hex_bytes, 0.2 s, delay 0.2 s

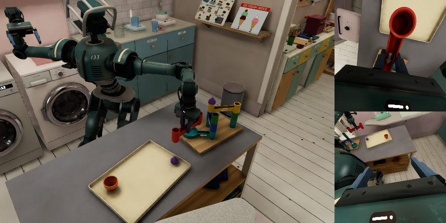R -728 416 1209, 51 55 -66, -77 -5 -63, 110. L 93 685 843, 0 100 -1, -75 0 66, 26. Base. Camera 889, 1 57 82, 100 -1 0

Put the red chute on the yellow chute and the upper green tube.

8008008008008008000005D78717358047F887AFF8800800800
